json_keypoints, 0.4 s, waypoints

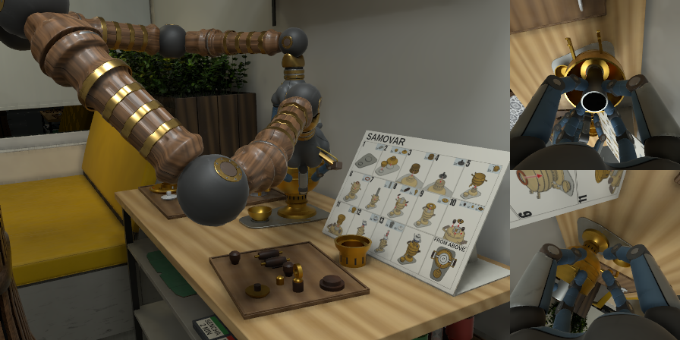R 708 -103 151, 33 56 -76, -86 51 -1, 49, tips 0 -35 179, 35 0 179, 0 34 179, -35 -1 179. L 766 19 224, 0 0 -100, 83 56 0, 43, tips 0 30 178, 31 1 178, 1 -32 179, -31 1 178. Base. Camera 38 -1150 451, 44 87 -22, 89 -46 -4
{"right": {"points": [668.6, -169.4, 242.6, 738.1, -120.3, 151.2, 678.2, -85.2, 150.8], "thumb": [0.0, -34.8, 179.1], "index": [34.6, -0.1, 178.8], "middle": [-0.3, 34.3, 178.6], "ring": [-35.2, -1.0, 179.4]}, "left": {"points": [765.8, 19.0, 343.7, 792.0, 36.4, 223.7, 740.0, 1.1, 223.8], "thumb": [0.0, 30.2, 177.8], "index": [31.4, 1.1, 178.2], "middle": [0.6, -32.3, 178.5], "ring": [-31.1, 1.5, 177.9]}, "base": [0.0, 0.0, 0.000]}

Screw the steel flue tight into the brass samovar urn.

{"right": {"points": [668.8, -169.3, 242.6, 738.3, -120.2, 151.1, 678.3, -85.1, 150.8], "thumb": [0.0, -34.7, 178.6], "index": [34.3, -0.1, 178.6], "middle": [-0.3, 34.6, 178.7], "ring": [-36.7, -1.6, 179.9]}, "left": {"points": [765.7, 19.5, 343.9, 796.6, 40.1, 223.8, 734.4, -1.8, 224.0], "thumb": [0.0, 37.8, 178.0], "index": [39.7, 1.1, 178.4], "middle": [0.3, -39.7, 178.6], "ring": [-38.7, 0.5, 178.1]}, "base": [-0.1, 0.0, 0.000]}
